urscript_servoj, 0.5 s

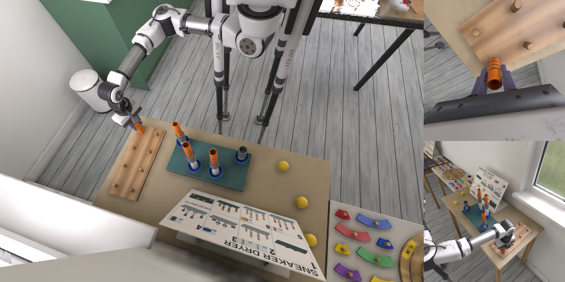R joints 110 87 -97 97 -94 83 -83, 489 -464 76, 0 0 -100, 94 -34 0, 28. Torso joints 669. Base. Camera 853 -4 815, -41 -13 -90, -19 98 -6
servoj([1.9238, 1.5102, -1.6941, 1.6890, -1.6474, 1.4565, -1.4476])
rq_move(190)
set_torso([0.669])
set_base([0.000, 0.000, 0.0000])

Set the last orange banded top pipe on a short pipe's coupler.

servoj([1.9235, 1.5073, -1.6975, 1.6882, -1.6513, 1.4524, -1.4472])
rq_move(232)
set_base([0.000, 0.000, -0.0001])
